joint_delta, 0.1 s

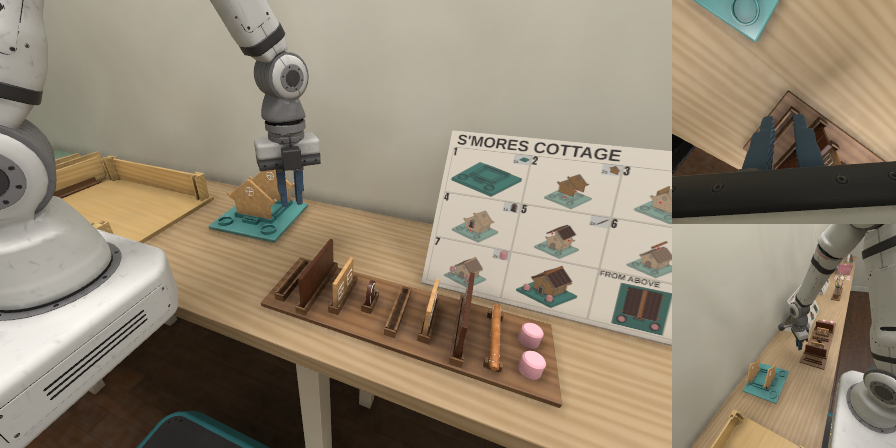R joints 30 19 132 1 29 -72, 391 -185 151, 0 1 -100, 66 -75 0, 18. Torso joints 544. Camera -109 -502 448, 78 35 -52, 40 -92 -1

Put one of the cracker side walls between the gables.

R557507500497487546500
